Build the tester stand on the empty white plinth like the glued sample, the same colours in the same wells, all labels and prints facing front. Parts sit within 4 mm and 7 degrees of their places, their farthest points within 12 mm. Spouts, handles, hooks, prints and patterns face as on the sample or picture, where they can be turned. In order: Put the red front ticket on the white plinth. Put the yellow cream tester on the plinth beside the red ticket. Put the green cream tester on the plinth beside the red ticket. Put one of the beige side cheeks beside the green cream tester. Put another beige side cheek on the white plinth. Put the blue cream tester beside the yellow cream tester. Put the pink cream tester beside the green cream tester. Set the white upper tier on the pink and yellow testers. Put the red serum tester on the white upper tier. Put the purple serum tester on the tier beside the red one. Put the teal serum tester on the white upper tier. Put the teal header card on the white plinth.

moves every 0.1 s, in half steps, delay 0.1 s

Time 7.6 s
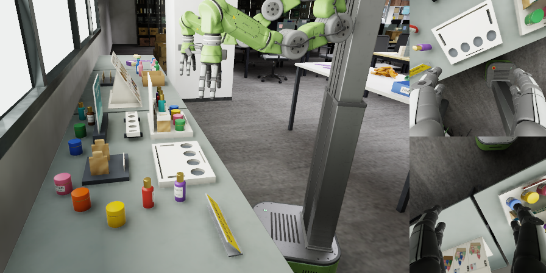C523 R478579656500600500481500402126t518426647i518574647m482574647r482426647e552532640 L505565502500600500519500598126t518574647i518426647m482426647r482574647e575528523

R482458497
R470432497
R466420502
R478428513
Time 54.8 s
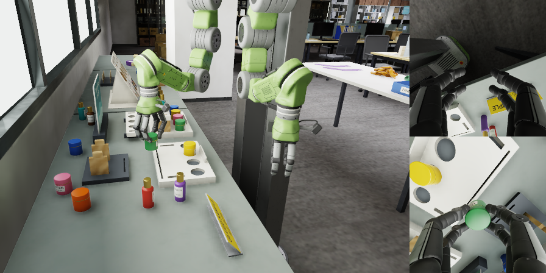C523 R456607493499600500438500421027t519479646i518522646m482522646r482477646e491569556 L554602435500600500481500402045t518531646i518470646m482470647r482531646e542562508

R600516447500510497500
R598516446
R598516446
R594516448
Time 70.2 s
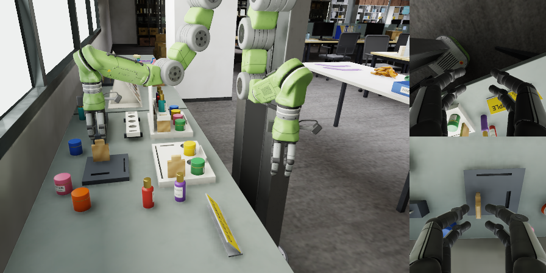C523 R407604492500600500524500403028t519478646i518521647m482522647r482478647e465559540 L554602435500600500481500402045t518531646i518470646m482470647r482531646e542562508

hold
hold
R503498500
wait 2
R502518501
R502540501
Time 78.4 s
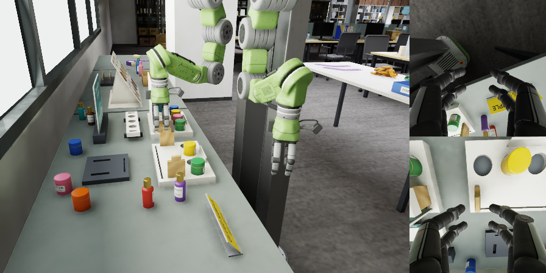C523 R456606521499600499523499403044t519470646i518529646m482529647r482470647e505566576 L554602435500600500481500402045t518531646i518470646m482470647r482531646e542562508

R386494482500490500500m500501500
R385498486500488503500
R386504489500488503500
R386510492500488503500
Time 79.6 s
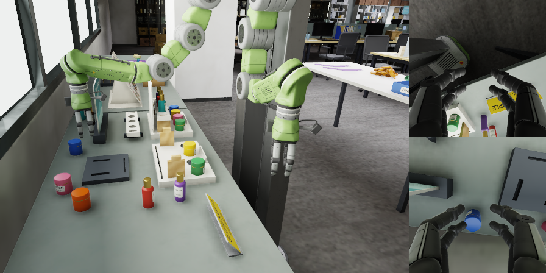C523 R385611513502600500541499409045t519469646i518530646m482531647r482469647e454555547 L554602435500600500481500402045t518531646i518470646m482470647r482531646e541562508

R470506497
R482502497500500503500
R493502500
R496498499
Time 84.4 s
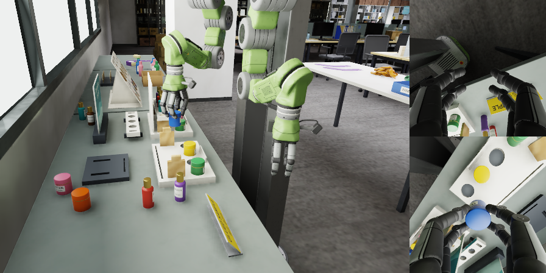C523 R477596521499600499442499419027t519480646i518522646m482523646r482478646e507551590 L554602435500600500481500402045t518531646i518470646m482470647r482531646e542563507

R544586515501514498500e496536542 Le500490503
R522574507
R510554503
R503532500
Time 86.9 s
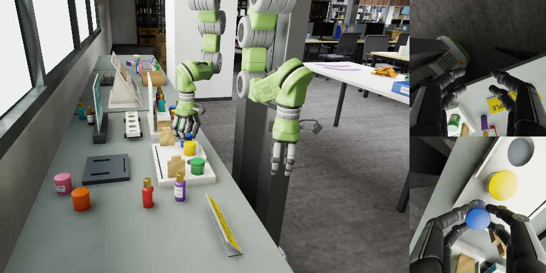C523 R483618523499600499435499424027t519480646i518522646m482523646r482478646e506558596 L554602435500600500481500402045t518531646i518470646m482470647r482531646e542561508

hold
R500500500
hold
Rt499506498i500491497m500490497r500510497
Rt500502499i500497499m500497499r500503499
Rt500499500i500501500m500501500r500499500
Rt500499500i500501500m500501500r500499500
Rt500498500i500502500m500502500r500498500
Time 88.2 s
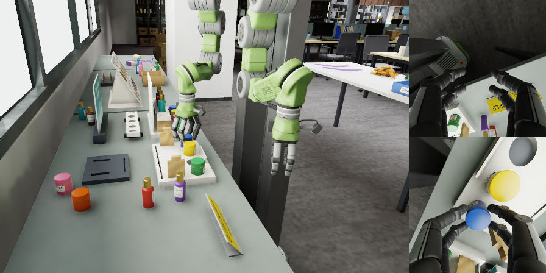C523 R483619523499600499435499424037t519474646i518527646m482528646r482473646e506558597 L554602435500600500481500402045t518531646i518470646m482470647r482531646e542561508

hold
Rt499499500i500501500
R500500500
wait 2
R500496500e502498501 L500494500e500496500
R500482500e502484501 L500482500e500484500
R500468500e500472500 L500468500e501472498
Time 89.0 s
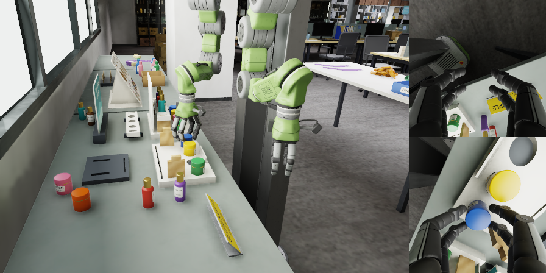C523 R483619523499600499435499424041t518472646i518528646m482528646r482472646e506558597 L554602435500600500481500402045t518531646i518470646m482470647r482531646e542561508

R500462500e500466500 L500464500e501466498
R500470500e500468500 L500470500e500468500
R500484500e500480500 L502484501e500480500
hold
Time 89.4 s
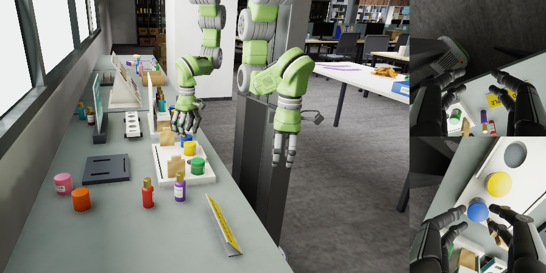C523 R483612523499600499435499424041t518472646i518528646m482528646r482472646e506552597 L554595435500600500481500402045t518531646i518470646m482470647r482531646e542555508

hold
hold
hold
R498480499
R490460497
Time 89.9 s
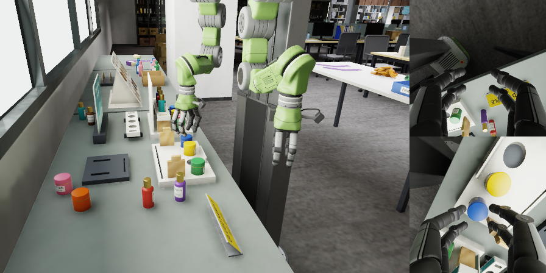C523 R483612523499600499435499424041t518472646i518528646m482528646r482472646e506551597 L554595435500600500481500402045t518531646i518470646m482470647r482531646e541554508

R464444491 L500500500
R439436484
R418438479501500498500
R407448477
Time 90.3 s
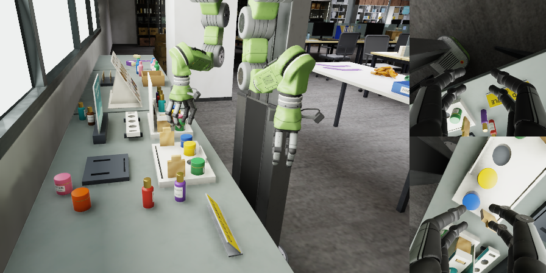C523 R476601521499600499435499424041t518472646i518528646m482528646r482472646e508550591 L554595435500600500481500402045t518531646i518470646m482470647r482531646e541554508

R404460478
R412470481
R431484488e467506450 Le500498500
R453496492
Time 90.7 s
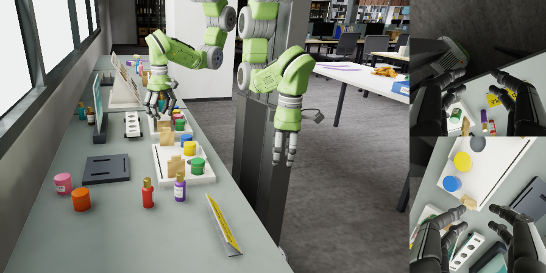C523 R457593516500600500435500424041t518472646i518528646m482528646r482472646e503549575 L554595435500600500481500402045t518531646i518470646m482470647r482531646e541554508

R472502497
R484502498
R491502498
R496502499
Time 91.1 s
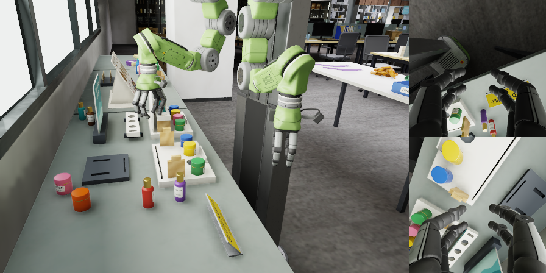C523 R449592515500600500435500424041t518472646i518528646m482528646r482472646e499551570 L554595435500600500481500402045t518531646i518470646m482470647r482531646e541554508

hold
hold
hold
B500501497
B500505490
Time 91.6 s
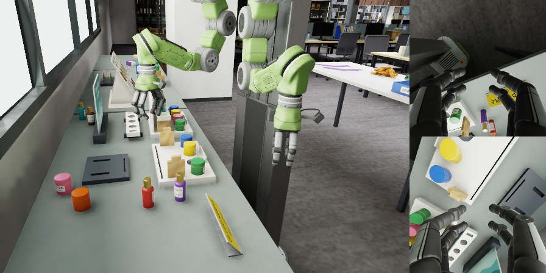C523 R449593515500600500435500424041t518472646i518528646m482528646r482472646e499551570 L554595435500600500481500402045t518531646i518470646m482470647r482531646e541554508

B499510478
B499516465
B499521454
B499526445
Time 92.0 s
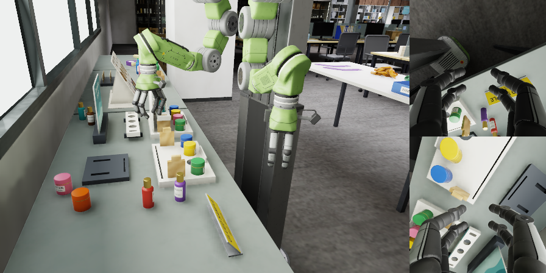C523 R450593518500600500431500428041t518472646i518528646m482528646r482472646e503551569 L550595432500600499475500403045t518531646i518470646m482470647r482531646e542554505

B499529437
B499532429
B500534424
B500536421
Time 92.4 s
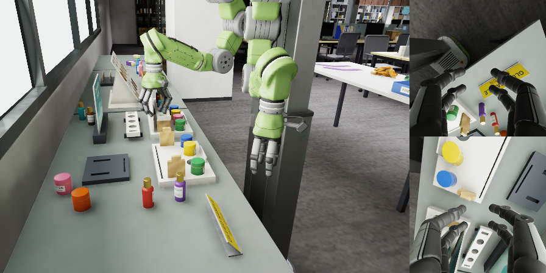C523 R454593523500600500419500441041t518472646i518528646m482528646r482472646e516551564 L538595421500600500458500409045t518531646i518470646m482470647r482531646e542554494

B500537419
B499537419
B499535422
B499533427
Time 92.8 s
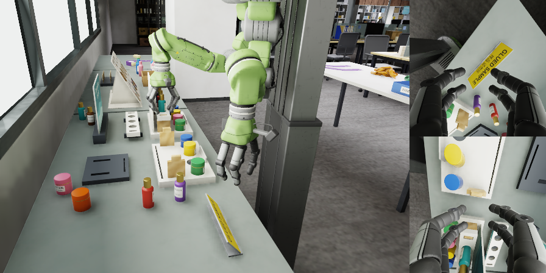C523 R461593530500600500408500462041t518472646i518528646m482528646r482472646e531551555 L518595411500600500438500421045t518531646i518470646m482470647r482531646e540554481

B499530433
B499527440
B500523449
B500518460
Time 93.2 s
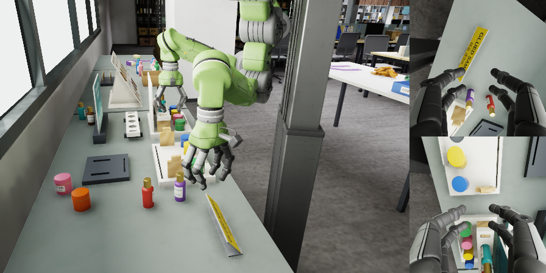C523 R468593534500600500402500481041t518472646i518528646m482528646r482472646e541551545 L500595406500600500424500435045t518531646i518470646m482470647r482531646e536554471

B499513472
B499508483
hold
hold
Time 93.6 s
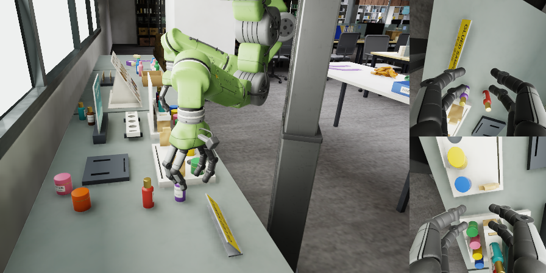C523 R471593535500600500401500490041t518472646i518528646m482528646r482472646e545551540 L491595405500600500418500442045t518531646i518470646m482470647r482531646e533554466

hold
hold
hold
hold
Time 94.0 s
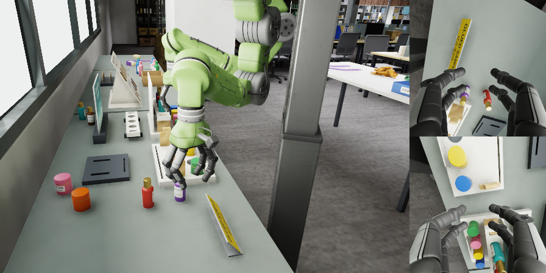C523 R471593536500600500401500490041t518472646i518528646m482528646r482472646e545551540 L491595405500600500418500443045t518531646i518470646m482470647r482531646e533554466

L481502496m500499500
L459504494
L430508490500504500500
L407510487500508500500
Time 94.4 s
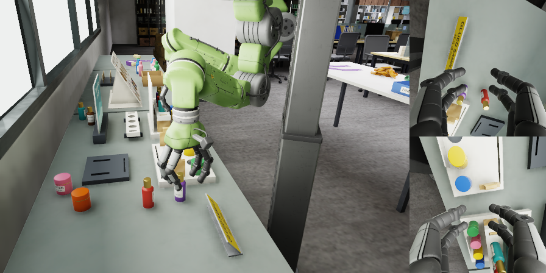C523 R471593535500600500401500490041t518472646i518528646m482528646r482472646e545551540 L487595405500600500418500443045t518531646i518470646m482469647r482531646e532554463

L392510487499510502500
L388512489499512502500
L390512500500514503500
L390512513500514503500
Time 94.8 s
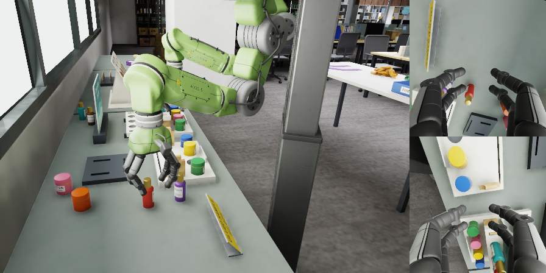C523 R471593535500600500401500490041t518472646i518528646m482528646r482472646e545551540 L463598402501600500414500450045t518531646i518470646m482469647r482531646e520557446

L394510528500514503500
L397510540500516503500
L403510552500516503500
L406512562499516502500
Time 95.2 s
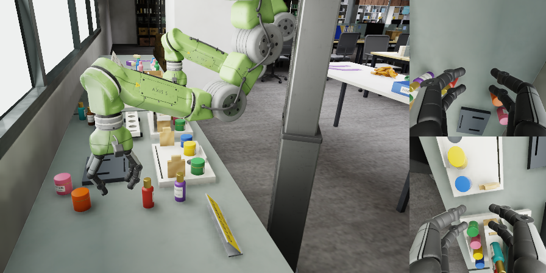C523 R471593535500600500401500490041t518472646i518528646m482528646r482472646e545551540 L444601407500600500409500458045t518531646i518470646m482469647r482531646e510557440

L411512568500516500500
L414512571502514501500
L415514569500514503500
L417518570500512503500
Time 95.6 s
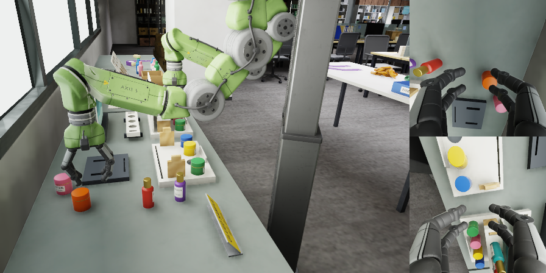C523 R471593535500600500401500490041t518472646i518528646m482528646r482472646e545551540 L424604420501600500405501468045t518531646i518470646m482469647r482531646e497556439

L417520570500510503500
L419522571500508503500
L422522567500506503500
L431522561
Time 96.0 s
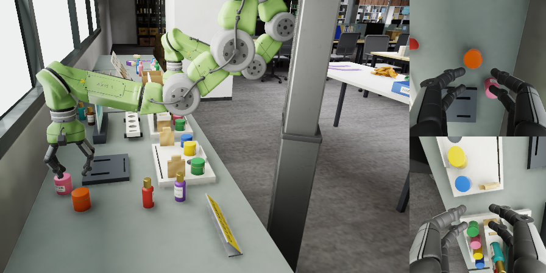C523 R471593535500600500401500490041t518472646i518528646m482528646r482472646e545551540 L406608435501600499403501476045t518531646i518470646m482469647r482531646e482553441

L448518546
L466512532
L481506518
L490502510
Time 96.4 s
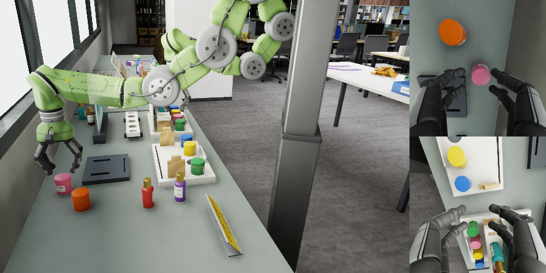C523 R471593536500600500401500490041t518472646i518528646m482528646r482472646e545551540 L394612446501600499403500477045t518531646i518470646m482469647r482531646e471548445

L494502505
hold
L499500502
L502498501
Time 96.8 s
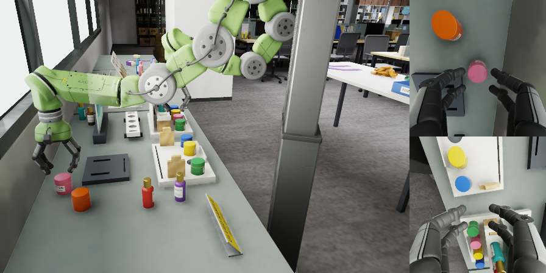C523 R471593535500600500401500490041t518472646i518528646m482528646r482472646e545551540 L392613447500600500403500477045t518531646i518470646m482469647r482531646e470547445

hold
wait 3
L502498501
L503498502
hold
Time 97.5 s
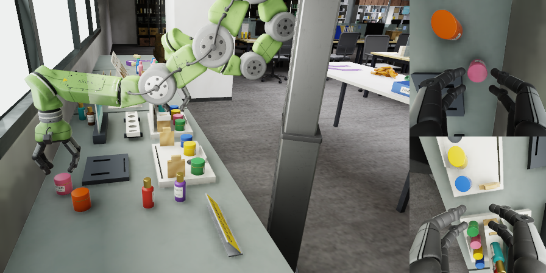C523 R471593535500600500401500490041t518472646i518528646m482528646r482472646e545551540 L392613447500600500403500477045t518531646i518470646m482469647r482531646e470548445

hold
hold
L503504500500480500500
L503514500502462501500
L503530500502458501500
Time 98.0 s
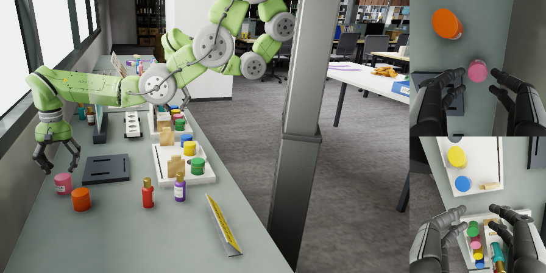C523 R471593535500600500401500490041t518472646i518528646m482528646r482472646e545551540 L392613447500600500404500472045t518531646i518470646m482469647r482531646e470548445

L503542500500464500500t500498500i500502500m500503500r500497500
L503538500500478500500t500495500i500504500m500505500r500495500
L502526501m500505500
L502512501t500496500i500504500m500505500r500495500
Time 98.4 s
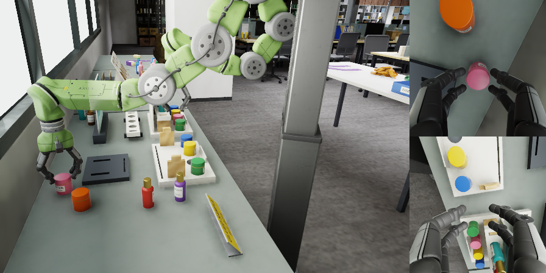C523 R471593535500600500401500490041t518472646i518528646m482528646r482472646e545551540 L393621447500600500414500449042t518529646i518471646m482471647r482528646e469548445

Lt500496500i500504500m500505500r500495500
Lt500496500m500505500r500495500
Lt500501500i500504500m500505500r500495500
Lt500499500i500502500m500503500r500498500
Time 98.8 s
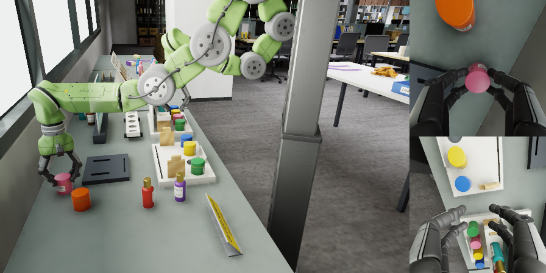C523 R471593535500600500401500490041t518472646i518528646m482528646r482472646e545551540 L392623447500600500414500449033t518524647i518475646m482477647r482523647e469548445

Lt500495499i500507499m500507498r500493498
L503496500t500492498i500508498m500509497r500491497
L504482501
L509466504i500508498
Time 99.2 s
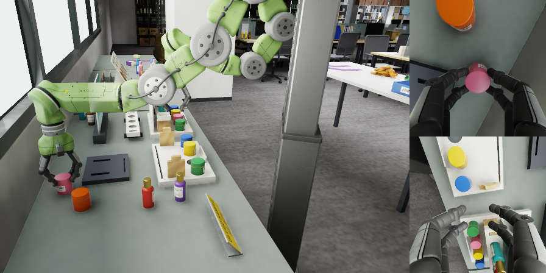C523 R471593535500600500401500490041t518472646i518528646m482528646r482472646e545551540 L393623447500600500414500449031t518524647i518476646m482478647r482522647e469548445

L535452516500498500500e536518505
L567452531500494500500i500509497m500509497r500491497e563532510
L592460541500474500500t500493498i500510497m500510497r500490497
L601470546500454500500t500492497i500511496m500512496r500489496
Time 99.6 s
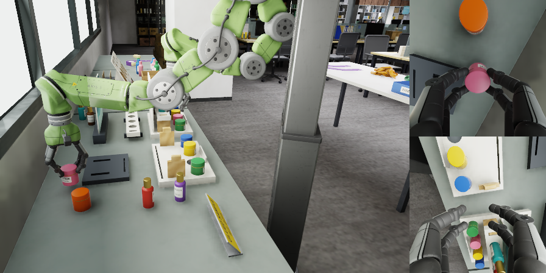C523 R471593535500600500401500490041t518472646i518528646m482528646r482472646e545551540 L399615450499600500415500447031t518523646i518476646m482478646r482522646e477552446

L604482548501438498500i500512496r500488496
L603486550501430498500
L603488550500422497500
L602490547500416497500
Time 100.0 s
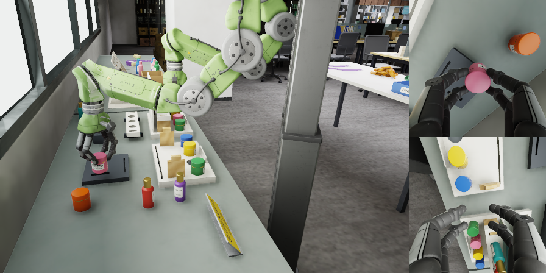C523 R471593536500600500401500490041t518472646i518528646m482528646r482472646e545551540 L423610462498600500448499414030t519523646i518477646m482479646r482521646e501556448

L605494547501412498500
L605496547501410498500
L606500545501410498500
L608504543501410498500
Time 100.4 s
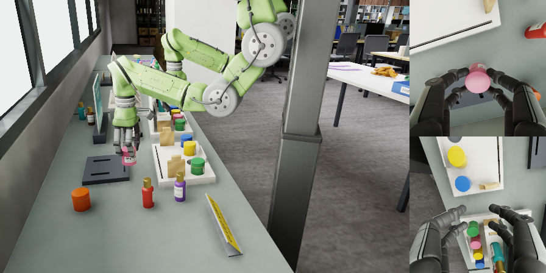C523 R471593536500600500401500490041t518472646i518528646m482528646r482472646e545551540 L441608470499600499501499400030t519523646i518477646m482479646r482521646e514555445

L609508542503412500500
L608510539503416500500
L608512536501420498500
L606514535501426498500e531484446
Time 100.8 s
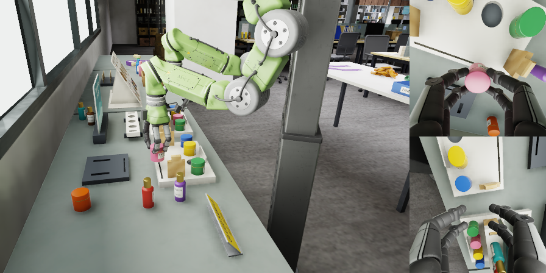C523 R471593536500600500401500490041t518472646i518528646m482528646r482472646e545551540 L463610479499600499559500419030t519523646i518477646m482479646r482521646e528551437

L602514534501436498500e515488446
L593514530501448498500e503492450
L572510524501466498500e495500464
L550508517501484498500e494504475
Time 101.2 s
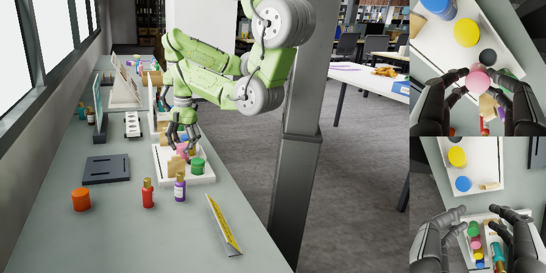C523 R471593535500600500401500490041t518472646i518528646m482528646r482472646e545551540 L484612486499600499589500454030t519523646i518477646m482479646r482521646e532548426

L528506509
L514504505
L508504503501500498500
L503504502
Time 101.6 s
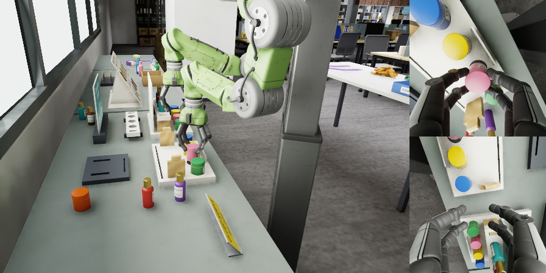C523 R471593535500600500401500490041t518472646i518528646m482528646r482472646e545551540 L491614488500600499592500461030t519523646i518477646m482479646r482521646e530549423

hold
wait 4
L500500500
hold
hold
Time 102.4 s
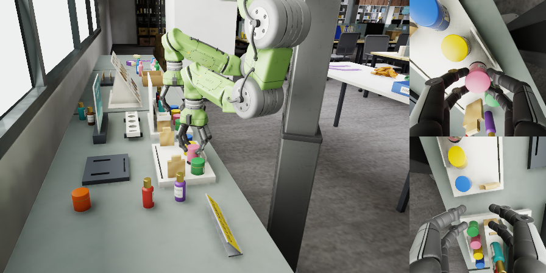C523 R471593536500600500401500490041t518472646i518528646m482528646r482472646e545551540 L491615489500600499592500461030t519523646i518477646m482479646r482521646e531549423

hold
L501504498502498501500
L501510498
L501514498
L502514501
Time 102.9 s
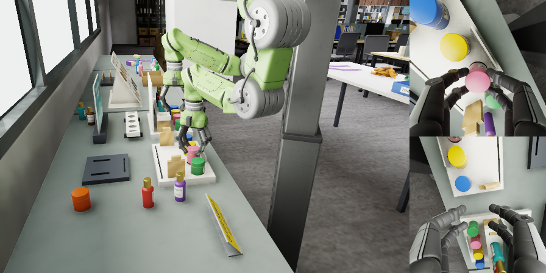C523 R471593536500600500401500490041t518472646i518528646m482528646r482472646e545551540 L491616488500600500592500462030t519523646i518477646m482479646r482521646e531549423

L503516500
L501514498
L501508498
hold
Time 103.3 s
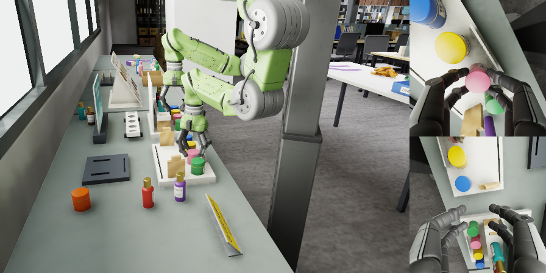C523 R471593536500600500401500490041t518472646i518528646m482528646r482472646e545551540 L491619488500600500592500461030t519523646i518477646m482479646r482521646e531550423

hold
L502502501t500496499i500506498m500506498r500494498
Lt500501500i500501500m500501500r500500501
Li500499500m500499500r500501500
Lt500501500i500499500m500498500r500501500
Lt500502500i500498500m500498500r500502500
Lt500503500i500497500m500497500r500503500
Lt500503500i500497500m500497500r500503500
Lt500501500m500497500
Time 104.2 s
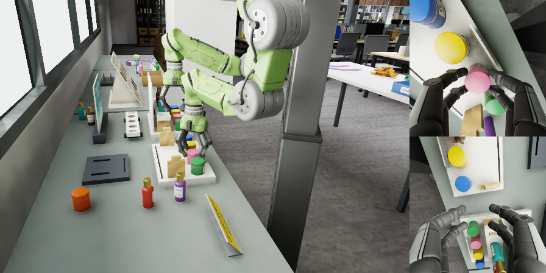C523 R471593535500600500401500490041t518472646i518528646m482528646r482472646e545551540 L491620488500600500592500462037t519527646i518474646m482475646r482525646e531550423

Lm500497500r500503500
Lt500501500
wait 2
Li500500501
L500490500t500502500i500497500m500498500r500503500
L500472500i500498500
L511460506500510500500i500498500
